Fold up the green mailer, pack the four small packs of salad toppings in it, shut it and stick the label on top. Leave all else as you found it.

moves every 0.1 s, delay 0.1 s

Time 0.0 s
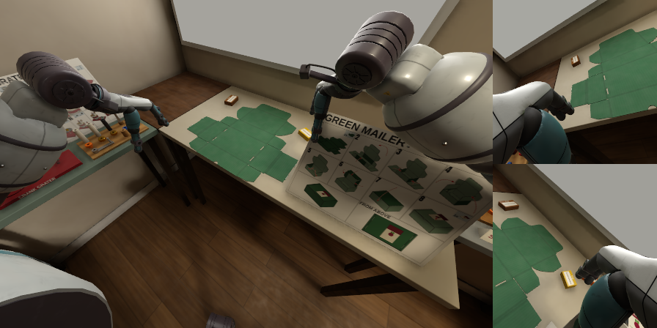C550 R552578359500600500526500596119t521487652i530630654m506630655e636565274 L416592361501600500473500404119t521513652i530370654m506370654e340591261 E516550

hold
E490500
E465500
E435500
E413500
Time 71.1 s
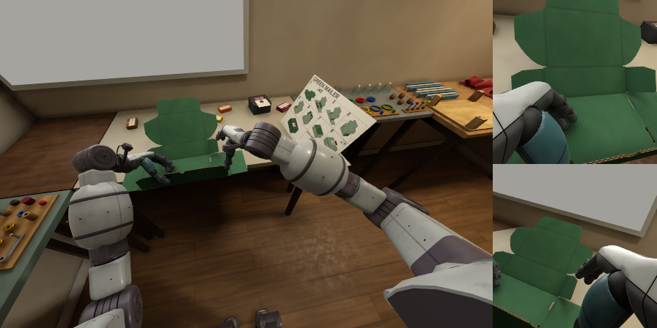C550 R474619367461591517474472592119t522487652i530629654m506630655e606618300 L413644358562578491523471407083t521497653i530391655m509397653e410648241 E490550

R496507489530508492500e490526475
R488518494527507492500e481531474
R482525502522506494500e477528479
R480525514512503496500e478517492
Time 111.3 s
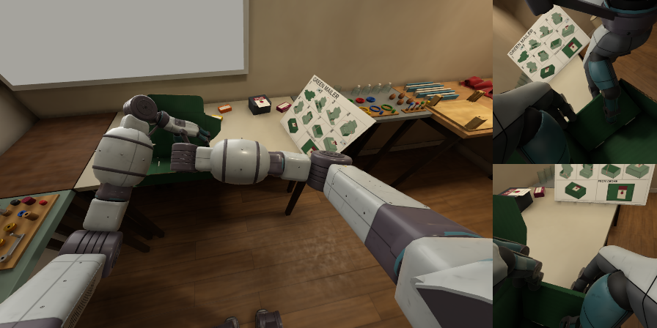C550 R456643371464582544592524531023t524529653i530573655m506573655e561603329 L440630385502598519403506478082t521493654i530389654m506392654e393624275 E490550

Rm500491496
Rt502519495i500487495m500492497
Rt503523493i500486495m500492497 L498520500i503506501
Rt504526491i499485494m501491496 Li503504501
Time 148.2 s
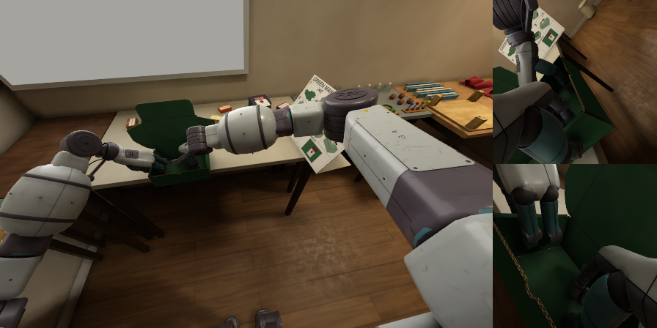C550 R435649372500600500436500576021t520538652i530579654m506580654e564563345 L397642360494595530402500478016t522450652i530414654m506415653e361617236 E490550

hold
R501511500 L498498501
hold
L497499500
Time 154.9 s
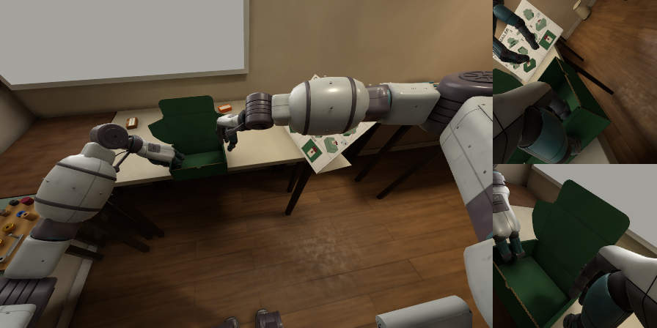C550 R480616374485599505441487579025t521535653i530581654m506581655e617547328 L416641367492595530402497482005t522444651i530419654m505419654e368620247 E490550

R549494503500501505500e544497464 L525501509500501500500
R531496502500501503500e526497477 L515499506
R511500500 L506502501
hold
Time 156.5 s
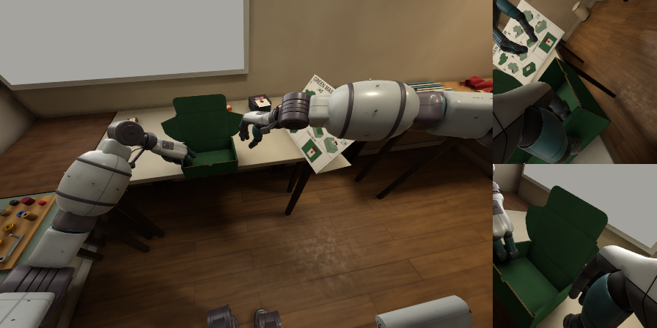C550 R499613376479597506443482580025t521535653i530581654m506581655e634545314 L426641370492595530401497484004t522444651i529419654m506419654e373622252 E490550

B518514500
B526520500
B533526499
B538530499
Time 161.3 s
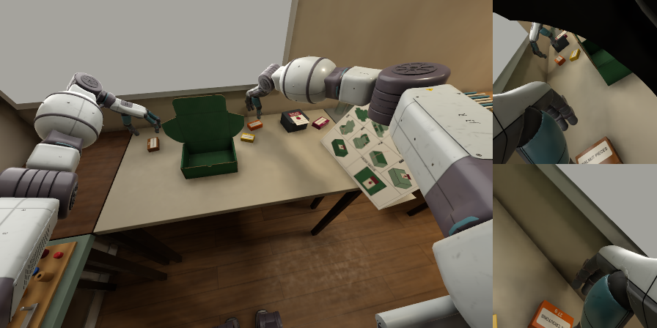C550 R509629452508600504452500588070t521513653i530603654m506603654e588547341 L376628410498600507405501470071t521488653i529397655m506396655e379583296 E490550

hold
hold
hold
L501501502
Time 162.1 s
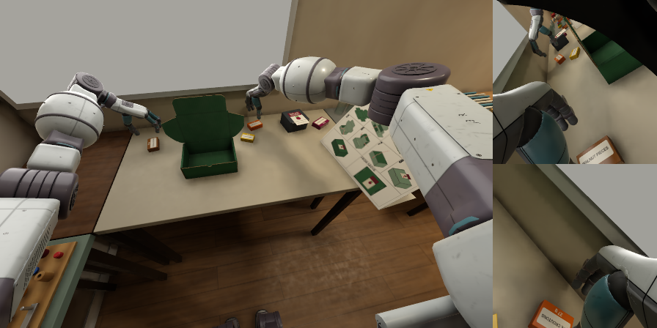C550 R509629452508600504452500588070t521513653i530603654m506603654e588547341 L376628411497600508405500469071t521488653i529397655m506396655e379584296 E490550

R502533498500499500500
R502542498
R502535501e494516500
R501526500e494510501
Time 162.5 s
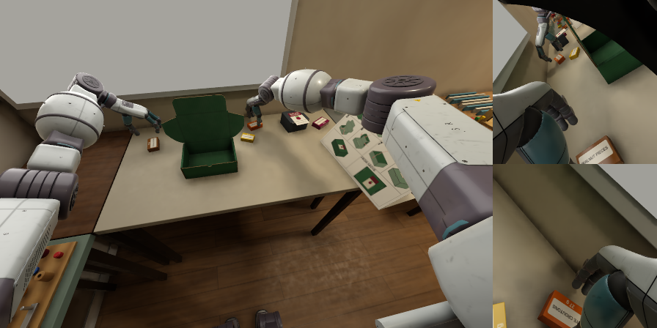C550 R509642452508600504451500587070t522513653i530603654m506603654e587554341 L376628410497600508405500469071t521488653i529397655m506396655e379584296 E490550

R499518499
R499508499
R500502500
hold
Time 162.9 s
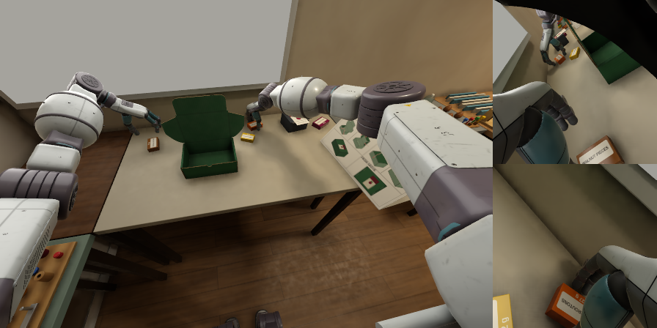C550 R509648452508600504451500587070t522513653i530603654m506603654e585557341 L376627410497600508405500469071t521488653i529397655m506396655e379584296 E490550

hold
Rt500502500i500498500m500499500
Rt500506500i500494500m500495500
hold
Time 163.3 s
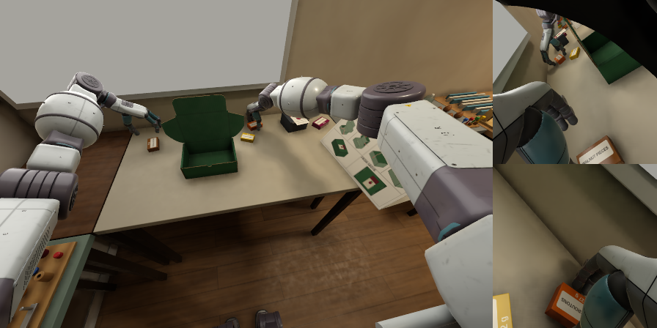C550 R509648452508600504451500587068t522514653i530602654m506602654e585557341 L376628410497600508405500469071t521488653i529397655m506396655e379584296 E490550

Rt500505500i500495500m500495500
Rt500504500i500495500m500496500
Rm500496500
Rt500503500i500496500m500496500
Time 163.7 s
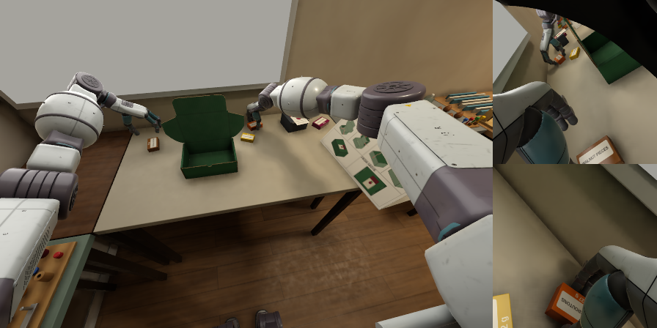C550 R509648452508600504451500587055t522520653i530595654m506596654e585557341 L376628410497600508405500469071t521488653i529397655m506396655e379584296 E490550

Rt500504500i500496500m500496500
Ri500496500m500496500
Rt499504500i500496500m500496500
Rt499500500i500501500m500501500
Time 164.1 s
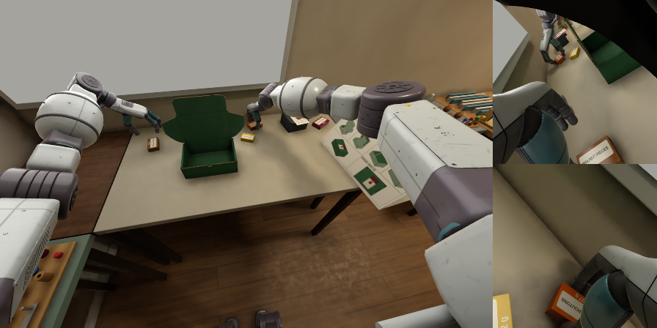C550 R509648452508600504451500587048t522523653i530591654m506591654e585557341 L376628410497600508405500469071t521488653i529397655m506396655e379584296 E490550

Rt500504500i500499500m499500500
Rt501507499i500497500m500499500
hold
R500497500t501507499i500494499m500496499
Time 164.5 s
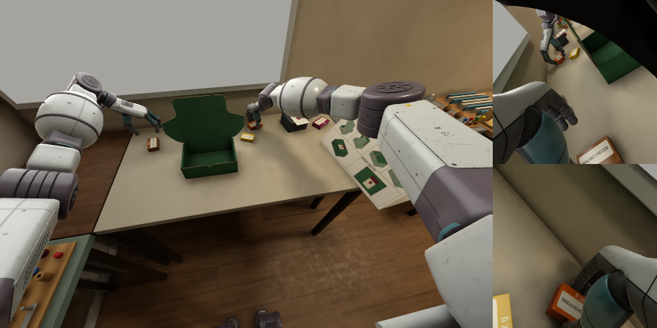C550 R509648452508600504451500587047t522524653i530591655m506591654e585557341 L376628410497600508405500469071t521488653i529397655m506396655e379584296 E490550

R500481499
R501464496500499500500t500507499
R502456486500496500500e523475495
R504460473500493500500e532475491
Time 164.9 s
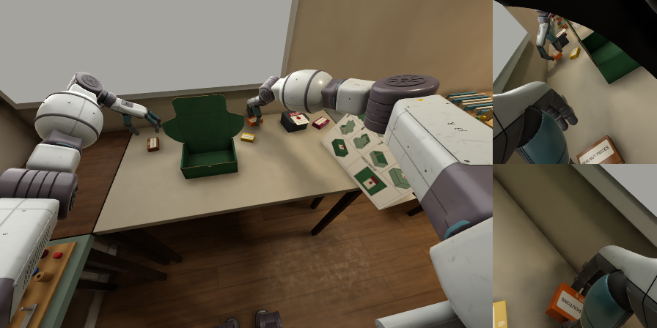C550 R510638450508600505450500587046t522524653i530590655m506591654e588553341 L376627410497600508405500469071t521488653i529397655m506396655e379584296 E490550

R507460461500489500500e542475485
R509459451499486500500e548477480
R510459444499485500500e549478476
R510461441498484500500e546481474
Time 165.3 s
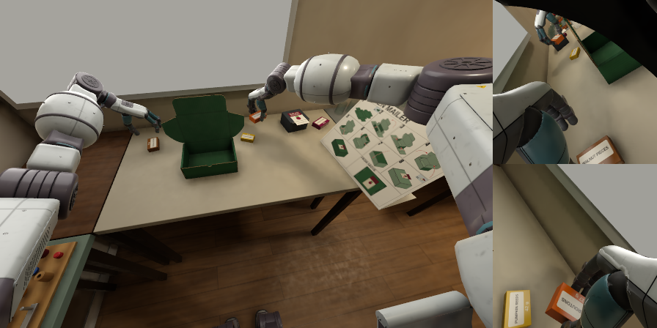C550 R512621433507599507437499577046t522524653i530590655m506591654e605543335 L376628410497600508405500469071t521488653i529397655m506396655e379584296 E490550

R509461441498483500500e542483474
R506463441498483500500e538486474
R500468439498481500500e531490477
R491473440498478500500e522492482
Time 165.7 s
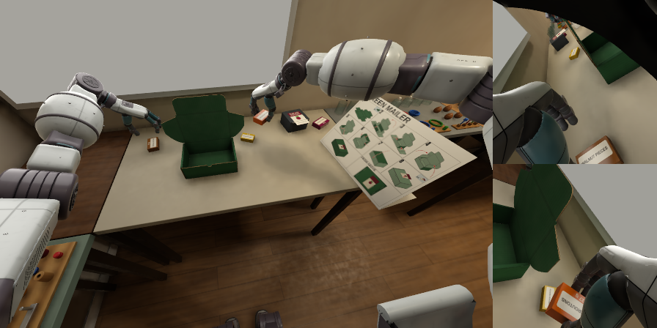C550 R515605408506599509420499560046t522524653i530590655m506591654e623535324 L376628410497600508405500469071t521488653i529397655m506396655e379584296 E490550

R474489445498475500500e506499495
R459504454498474500500e489505509
R447520467498475500500e472512522
R441529480499477500500e461517529
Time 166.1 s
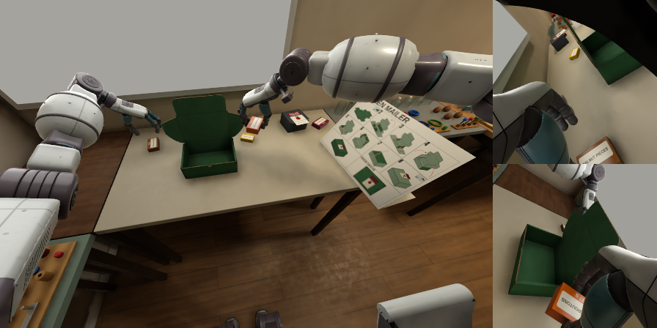C550 R503602387503599510404500528046t522524653i530590655m506590654e627534321 L376628411497600508405500469071t521488653i529397655m506396655e379584297 E490550

R439536486499479500500e453521532
R440536489499480500500e449524530
R441534490499481501500e446526527
R445533490500482501500e449525522
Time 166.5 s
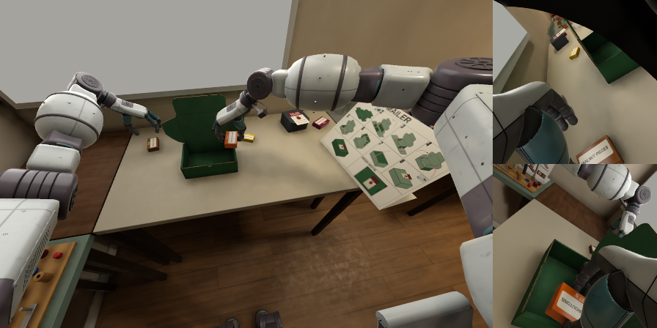C550 R478616380500600509400501497046t522524653i530590655m506590654e609542333 L376627410497600508405500469071t521488653i529397655m506396655e379584296 E490550

R465523493500489501500
hold
R501498501
R503499499501500500500
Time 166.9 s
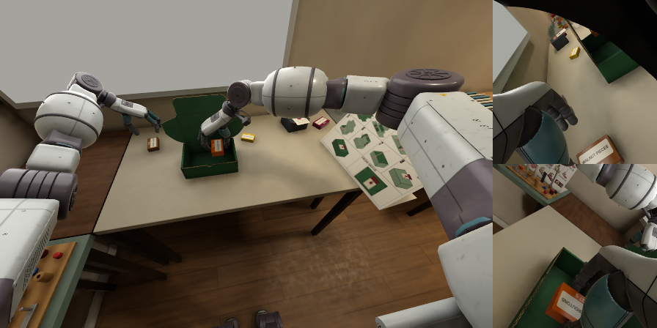C550 R466624378499600508401500484046t522524653i530590655m506590654e595549339 L377628410497600508405500469071t521488653i529397655m506396655e379584296 E490550

hold
R499500500500500500500
R499503501 L498504499t500499500m500501500
R501516502 L497516494500499500500
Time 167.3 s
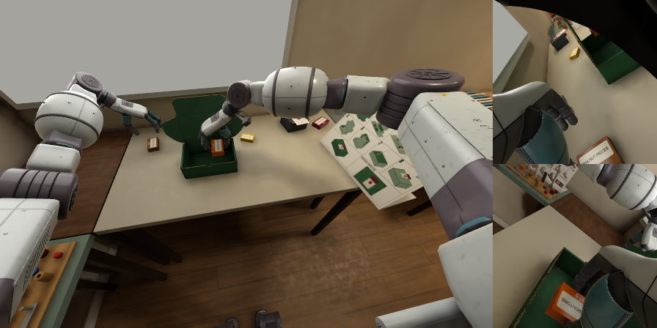C550 R466624378499600509401500484046t522524653i530590655m506590654e594549339 L376628410497600508405500469071t521488653i529397655m506396655e379584296 E490550

R502529503500499500500 L496529490500498500500
R501536502e495519499 L497537492
R499533502e495515499 L498535498
R500531501e495514499 L500529500
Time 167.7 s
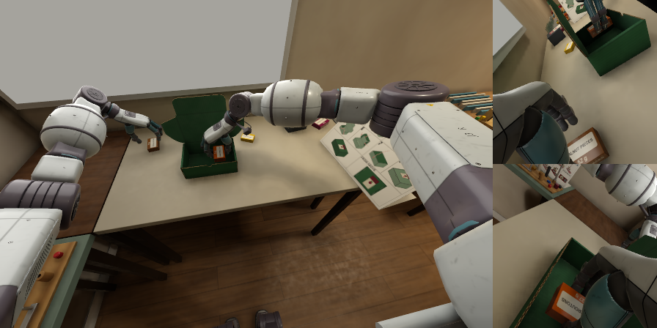C550 R466636379499600509402500483046t522524653i530590655m506590654e593555339 L375640408497600508405500468070t521487653i529397655m506397655e378590292 E490550

R501532499e496516499 L500522499
R501523500 L500509500
R500514500 L500502500
R500506500
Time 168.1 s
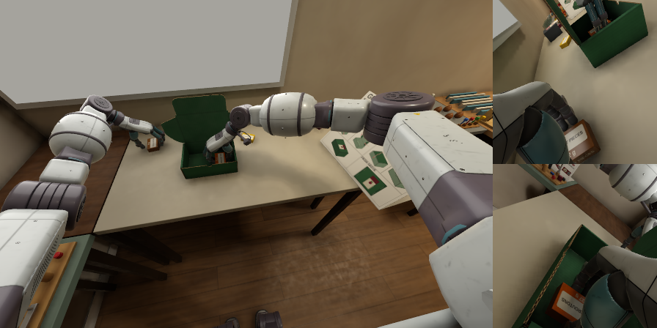C550 R466647379499600508402500483046t522524653i530590655m506590654e591561338 L375647407497600508405500468070t521487653i529397655m506397655e380592292 E490550

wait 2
R500502500
Rt500505500i500496500m500498500 Lt500498500i501502500m500502500
Rt500502500i500499500m500499500 Lt500494501i501505500m500505500
Rt500499500i500501500m500501500 Li500505500m500505500
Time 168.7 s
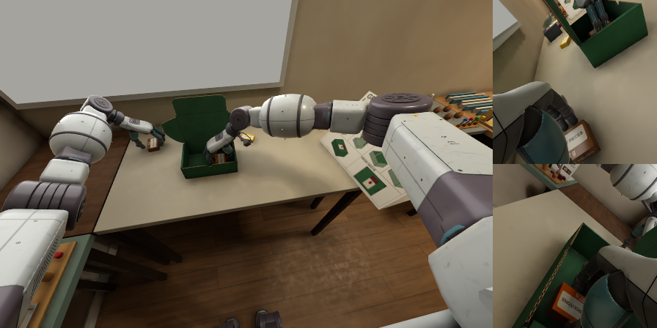C550 R466648379498600509401500483046t521524653i530590655m506590654e591562338 L375647407497600508405500468069t521487653i530397655m506397655e380592293 E490550

Lt500496500i500505500m500505500
Ri500501500m500501500 Lt500496500i500505500m500505500
Rt500499500i500501500m500501500 Li500505500m500505500
Rt500497500i500503500m500503500 Lt500496500i500505500m500505500
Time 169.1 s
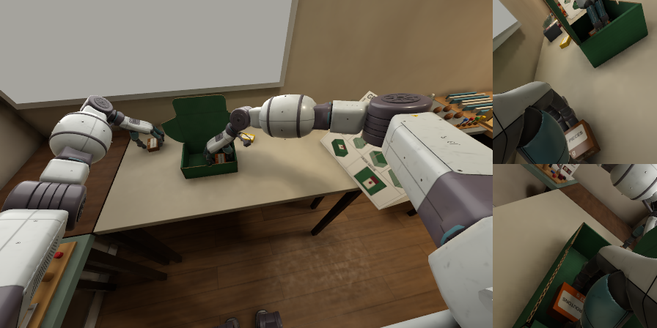C550 R466648379499600509402500483049t521522653i530591655m506592654e591562338 L375647407497600508405500468056t521480653i530404655m506404655e380592293 E490550

Rt500495500i500506500m500505500 Lt500496500i500505500m500505500
Rt500496500m500505500 Lt500501500i500505500m500505500
Rt500498500 Lt500498500i500501500m500501500
Lt500493499i500502499m500501499
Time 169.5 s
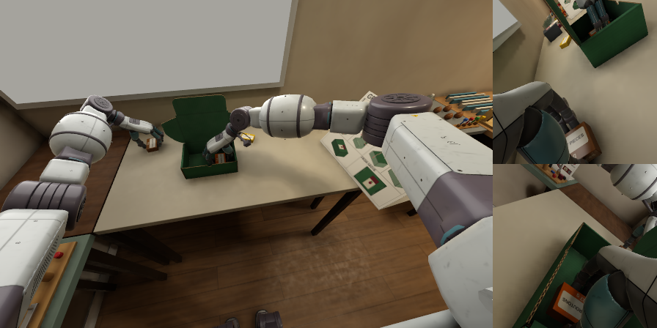C550 R466648379499600509402500483058t521518653i530597655m506597654e591562338 L375647407497600508405500468050t521479654i530409655m506409655e380592293 E490550

Lt501491499
R500497500 L500497500i500503499
R499481500 L501482499t500492499i500505500m500504499
R499462500e504479502 L501466497t500493499
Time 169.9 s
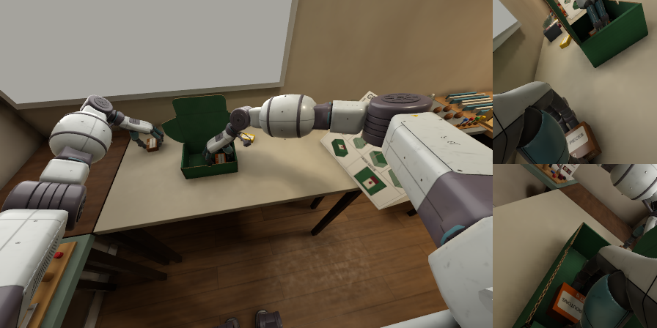C550 R466648379499600509402500483059t521518653i530597655m506598654e591562338 L375647407497600508405500468049t522477653i530409654m506408655e380592292 E490550

R499447499e506471503 L502459488
R500443498e506470502 L505461478500501500500
R499440498e506470501 L509465465500502499500
R499433501e504467501 L512460457500503499500
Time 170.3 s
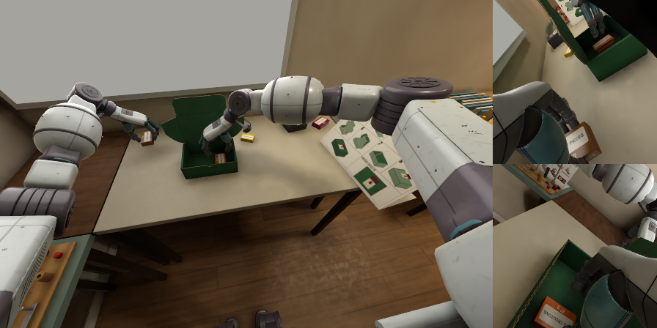C550 R466629379499600509401500483059t521518653i530597655m506598654e593552339 L376632403496600508405499468048t522477653i530409655m506409654e374592287 E490550

R500432500e502467501 L516464450499503499500
R500432500e502468500 L521467449499503499500
R500430500e499468500 L529471452499503499500
R501432500e499468499 L539478458499504499500
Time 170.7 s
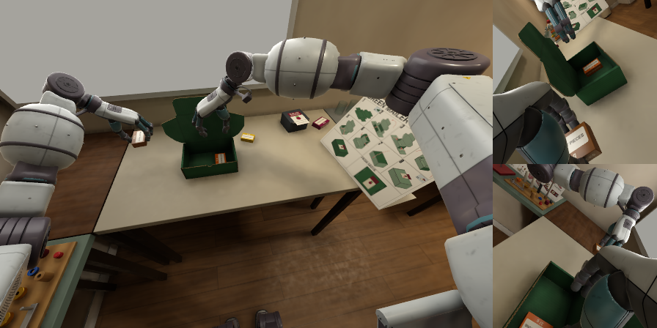C550 R466600379498600509401500483059t521518653i530597655m506598654e596538339 L383616383497600509404500472048t521477653i530409655m506409654e365599271 E490550

R505433503499502500500e502467497 L551490471499504499500
R513438508500507499500e507468494 L559501483499503499500
R530459517500515498500e522474487 L564510495498503499500
R546483525501523498500e533481482 L564514502499503499500
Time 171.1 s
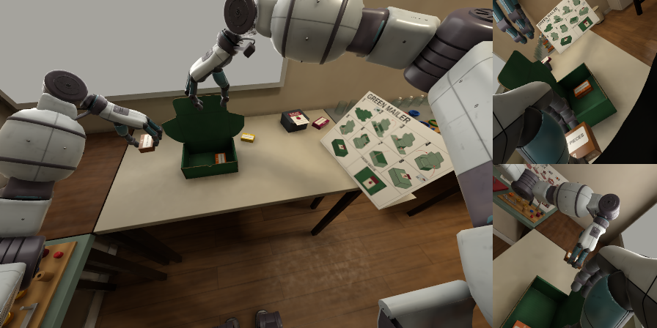C550 R468571381499600509401501487059t521518653i530597655m506598654e597524338 L403611370497599510403499476048t521477653i530409655m506409654e365605264 E490550

R555506530501528498500e537490480 L564517507499503499500
R556519531501529498500e536497480 L564518508500503499500
R555525531501529497500e532499481 L562518509
R554529530501529497500e529501482 L557518507500502499500
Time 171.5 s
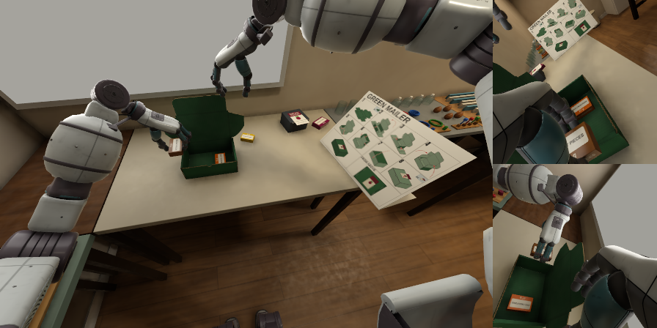C550 R489570392506599509403503525059t521518653i530598655m506598654e611519330 L430617372498600509402500481048t521477653i530409655m506409654e375612271 E490550

R553528530502528497500e523502485 L535510504
R554527530502528497500e521504486 L513503501
R555527530502529497500e516504489
R554528530502529496500e512505492
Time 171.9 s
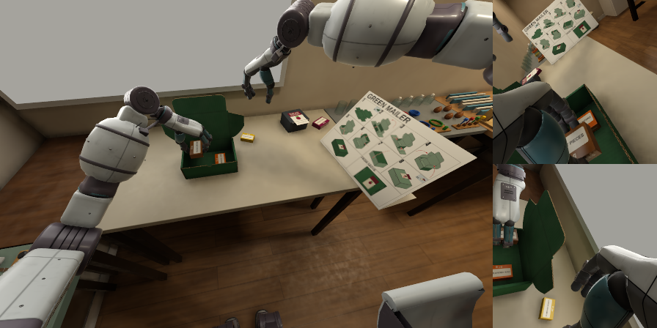C550 R513582405513599506422506562059t521518653i530598655m506598654e621520323 L446622373498600508402500482048t521477653i530409655m506409654e383615275 E490550

R554528531502528496500e509506494
R555529531502528496500e506509497
R556528532502529496500e503508499
R556529531502529496500e499508502
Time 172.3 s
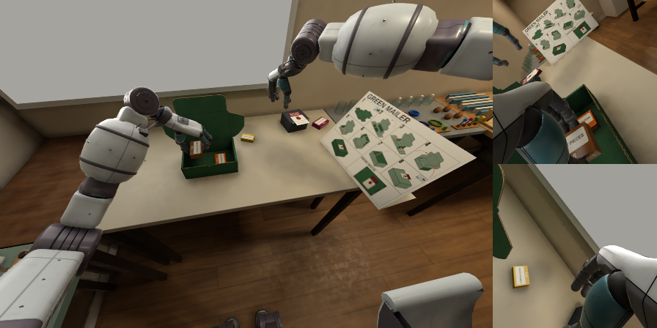C550 R537593418519598501455508589059t521518653i530598655m506598654e626523320 L446622373499600509402500482048t521477653i530409655m506409654e383615275 E490550

R555528531502528496500e496508504
R555529531502528496500e493512507
R555529532502529496500e489513510
R556530532501529496500e485513512
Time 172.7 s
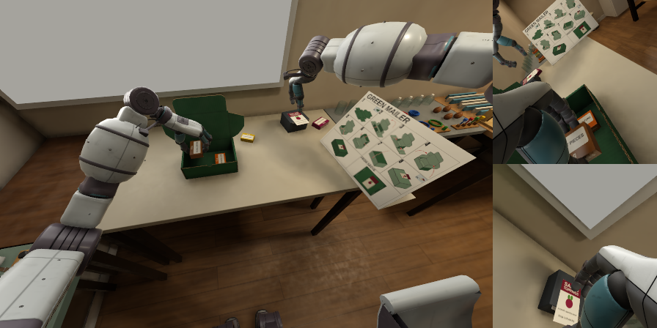C550 R560605431522597494496507600059t521518653i530598655m506598654e625527322 L446623373499600509402500482048t521477653i530409655m506409654e383616275 E490550

R555528532502528496500e481514515
R555528531502528496500e476516518
R556529531502529496500e470519520
R555527530502528496500e465523522
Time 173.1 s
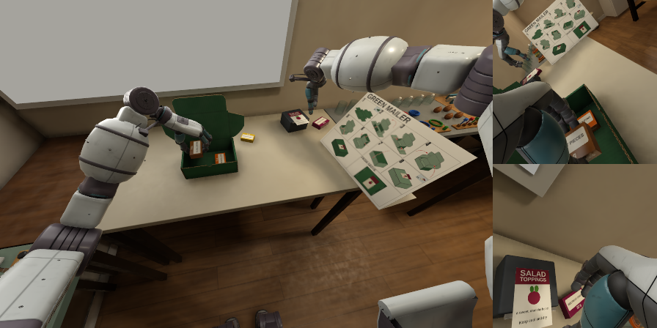C550 R584616443521597486538505593059t521518653i530598655m506598654e617533328 L446622373499600508402500482048t521477653i530409655m506409654e383615275 E490550

R547525526501524496500e462525521
R538522522501519497500e461524519
R533518520502517497500e457525518
R523512513502512497500e466520513
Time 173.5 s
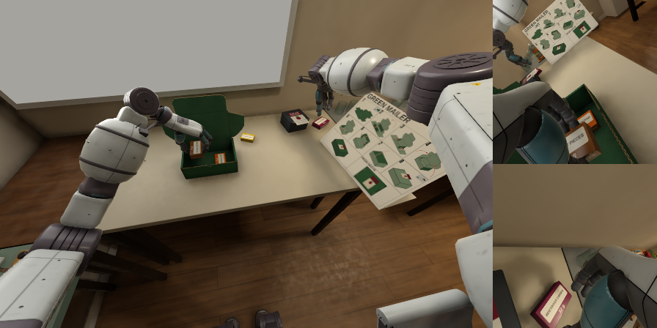C550 R604626454518596480568503573059t521518653i530598655m506598654e602543336 L446623373499600508402500482048t521477653i530409655m506409654e383615274 E490550

hold
hold
hold
hold
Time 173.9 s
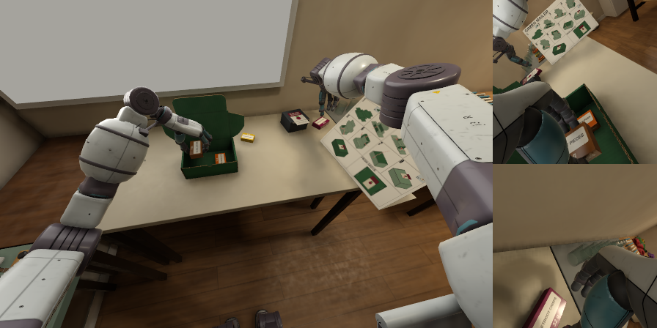C550 R610629458518596479576500565059t521518653i530598655m506598654e594547339 L446623373499600509402500482048t521477653i530409655m506409654e383615274 E490550

hold
hold
R499501500
hold
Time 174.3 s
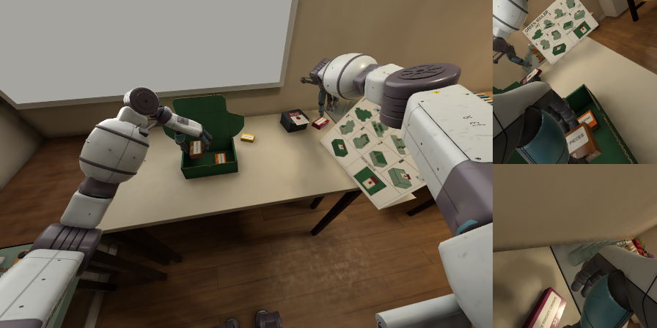C550 R610629458518596479575500566059t521518653i530598655m506598654e594548339 L446623373499600508402500482048t521477653i530409655m506409654e383615274 E490550

hold
hold
R501499500 L501515499
R503499499499501500500t500497500i500504500m500504500 L502531498
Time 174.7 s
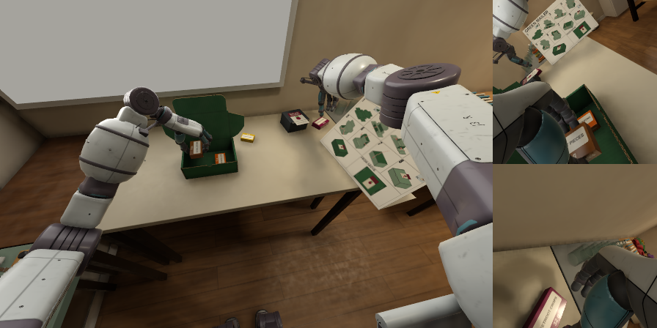C550 R610629458518596479575500566059t521518653i530598655m506598654e594548340 L446623373499600509402500482048t521477653i530409655m506409654e383616275 E490550

Rt500493500i500507500m500507500 L502538497
Rt500490500i500510500m500510500 L501533499
Rt500489500i500511500m500511500 L501532499
R500503500t500489500i500511500m500511500 L500530499
